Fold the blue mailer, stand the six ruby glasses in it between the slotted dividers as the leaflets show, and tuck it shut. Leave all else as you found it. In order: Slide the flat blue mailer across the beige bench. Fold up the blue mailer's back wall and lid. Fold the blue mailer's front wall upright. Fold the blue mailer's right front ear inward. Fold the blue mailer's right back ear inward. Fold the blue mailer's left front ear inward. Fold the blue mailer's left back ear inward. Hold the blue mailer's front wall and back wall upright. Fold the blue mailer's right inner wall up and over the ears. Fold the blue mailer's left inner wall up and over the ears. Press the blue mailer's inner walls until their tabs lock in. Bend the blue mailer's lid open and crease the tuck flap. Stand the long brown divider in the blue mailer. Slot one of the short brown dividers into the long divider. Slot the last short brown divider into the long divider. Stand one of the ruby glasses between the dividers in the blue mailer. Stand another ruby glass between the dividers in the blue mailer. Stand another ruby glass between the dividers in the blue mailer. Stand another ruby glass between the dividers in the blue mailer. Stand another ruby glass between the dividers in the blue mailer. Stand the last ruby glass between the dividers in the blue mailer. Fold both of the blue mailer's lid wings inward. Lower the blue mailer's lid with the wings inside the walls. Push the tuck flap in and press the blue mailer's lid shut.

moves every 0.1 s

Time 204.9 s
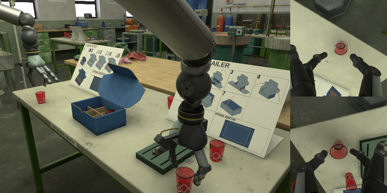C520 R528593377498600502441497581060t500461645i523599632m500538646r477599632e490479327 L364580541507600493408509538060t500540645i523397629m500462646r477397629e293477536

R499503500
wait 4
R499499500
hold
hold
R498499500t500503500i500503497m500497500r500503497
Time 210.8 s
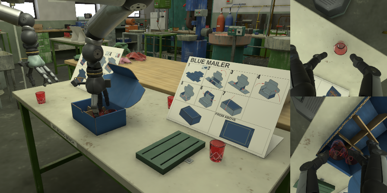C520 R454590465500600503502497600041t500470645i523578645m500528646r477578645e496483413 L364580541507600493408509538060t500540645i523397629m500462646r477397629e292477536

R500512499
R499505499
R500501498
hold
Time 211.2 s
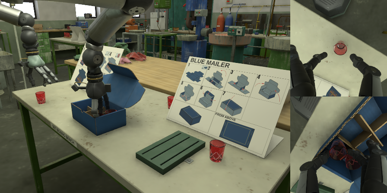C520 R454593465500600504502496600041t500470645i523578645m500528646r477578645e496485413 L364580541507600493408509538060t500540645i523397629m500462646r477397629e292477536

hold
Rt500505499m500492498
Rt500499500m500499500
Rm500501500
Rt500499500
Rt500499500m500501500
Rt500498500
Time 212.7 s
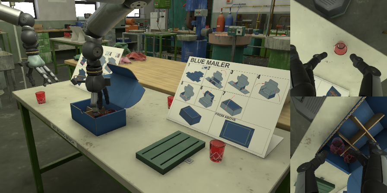C520 R454584465500600504502496600052t500463645i523579645m500533646r477579644e497481412 L364580541507600493408509538060t500540645i523397629m500462646r477397629e292477536

R512465486t500502500i500516490r500514492e508475481 Le502500500
R529483469i500516489r500514492e515484460
R542496457i500513491r500513491e516493446
R545501454500501501500i500508494r500510492e513497441
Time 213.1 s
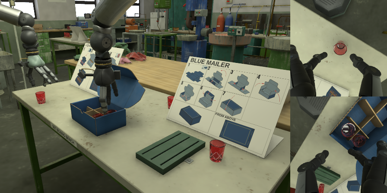C520 R465578454501600504502496600051t500464645i523596634m500533646r477595636e502474396 L363580541507600493408509538060t500540645i523397629m500462646r477397629e292477536

R546502454i500506496m500501500r500508494e509498438
R546501457500501500500i500503497e504498441
R548501461
R553501464
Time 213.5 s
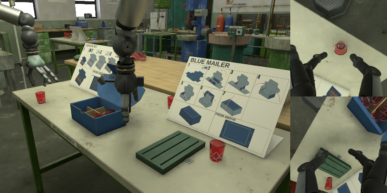C520 R489578434500600504504496600052t500464645i523602630m500534646r477602629e504473369 L364580541507600493408509538060t500540645i523397629m500462646r477397629e292477536

R554502467499501500500
R555501469
R557501472500501499500e495499479
R558501476500501499500e497498490
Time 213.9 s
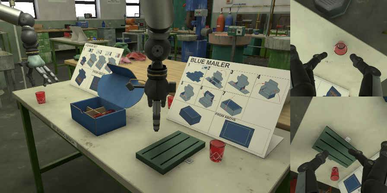C520 R514579421500600503505497600052t500464645i523602629m500534646r477602629e502473355 L364580541507600493408509538060t500540645i523397629m500462646r477397629e293477536

R559501480e500498498
R560501485500501499500e502501509
R561501488e504502518
R562502488500501500500e506503525
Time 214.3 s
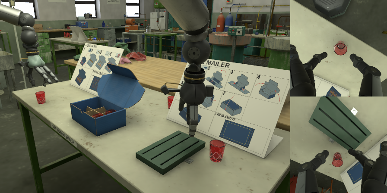C520 R541580415500600503506497600052t500464645i523602629m500534646r477602629e503473357 L364580541507600493408509538060t500540645i523397629m500462646r477397629e292477536

R556500490e506503529
R546500492500501499500e504506530
R530499494e503503523
R512499497e501501512
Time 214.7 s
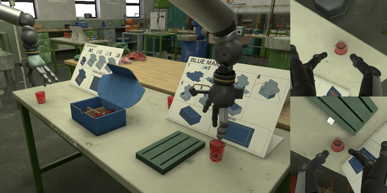C520 R558581412500600503507497600052t500464645i523602629m500534646r477602629e504475368 L364580541507600493408509538060t500540645i523397629m500462646r477397629e292477536

Re500502504
hold
hold
hold
hold
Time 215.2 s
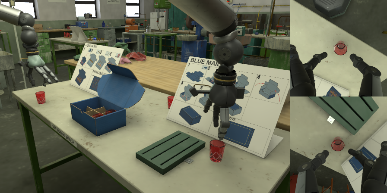C520 R558581412500600503507497600052t500464645i523602629m500534646r477602629e504475368 L364580541507600493408509538060t500540645i523397629m500462646r477397629e292477536

R498500500
hold
hold
hold
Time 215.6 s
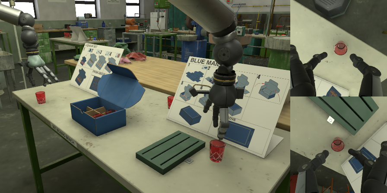C520 R558581412500600503507497600052t500464645i523602629m500534646r477602629e504475368 L364580541507600493408509538060t500540645i523397629m500462646r477397629e292477536

R500506499t500496500m500504500
R500515499500499500500m500505500
R500522499
R500524500500499500500
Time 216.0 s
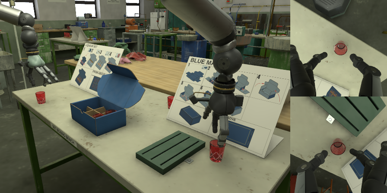C520 R558588412500600503506497600059t500461645i523602629m500538646r477602629e505478370 L364580541507600493408509538060t500540645i523397629m500462646r477397629e292477536

R500521500
R500514499
R499506499
hold
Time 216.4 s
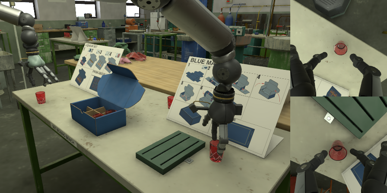C520 R558594412500600503506497600060t500461645i523602629m500538646r477602629e504483373 L364580541507600493408509538060t500540645i523397629m500462646r477397629e292477536

R499499499
hold
Rt500502500m500498500
Rt500505500m500495500
hold
Rt500505500m500495500
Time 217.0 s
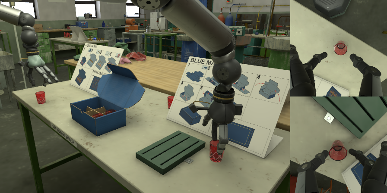C520 R558594412500600503506497600052t500464645i523602629m500534646r477602629e504483373 L364580541507600493408509538060t500540645i523397629m500462646r477397629e292477536

Rt500505500m500495500
Rt500505500m500495500
Rt500505500m500495500
Rt500505500m500495500
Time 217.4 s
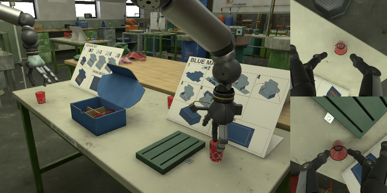C520 R558594412500600503506497600042t500469645i523602629m500529647r477602629e504483373 L364580541507600493408509538060t500540645i523397629m500462646r477397629e292477536

Rt500505500m500495500
Rt500501500m500498500
Rt500504499i500498502m500492498r500498502
Rt500508498i500495504m500486496r500495504
R499497500t500509498i500494505m500485496r500494505
R496487501t500511497i500494505m500485496r500494505
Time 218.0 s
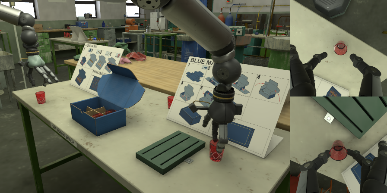C520 R558593413500600503506497600039t500470645i523598633m500527646r477598633e504483373 L364580541507600493408509538060t500540645i523397629m500462646r477397629e292477536

R490476504i500494505r500494505
R474468513500499500500i500493505r500494505
R458465522i500493504r500493505e499477483
R451464526i500493504e498479487
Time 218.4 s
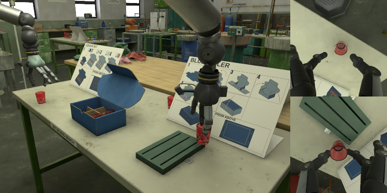C520 R545579420500600503505497600038t500471645i523590639m500527646r477591639e504474365 L364580541507600493408509538060t500540645i523397629m500462646r477397629e292477536

R450466527500499500500i500493504e498483492
R450469527i500493504r500498501e499486498
R448472528
R447478529i500494503r500497501
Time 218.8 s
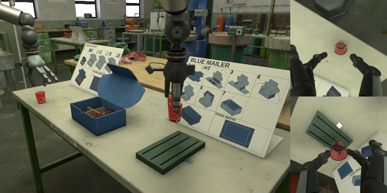C520 R523567432501600504504496600038t500471645i523583643m500527646r477588641e503468362 L364580541507600493408509538060t500540645i523397629m500462646r477397629e293476536

R445486530500499501500i500494503r500496502
R444492531r500495502e502495525
R442497531500499501500r500494503e501496534
R443499532e501499537
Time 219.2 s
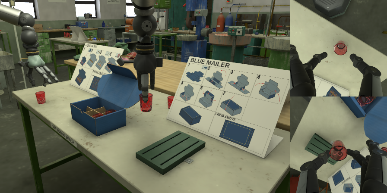C520 R502564444501600504503496600038t500471645i523578645m500527646r477582643e504466372 L364580541507600493408509538060t500540645i523397629m500462646r477397629e292477536

R443500531500499500500r500495502e499499542
R443502530
R443504530500499501500
R443506531500499501500
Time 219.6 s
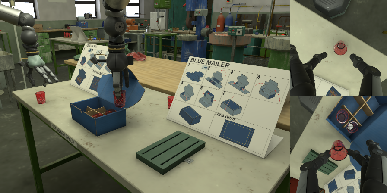C520 R474566459500600503502497600038t500471645i523578645m500527646r477577645e503466392 L364580541507600493408509538060t500540645i523397629m500462646r477397629e292477536

R444508531e487506553
R444510530e482507554
R445510529501499500500e478509553
R454509524e478510544
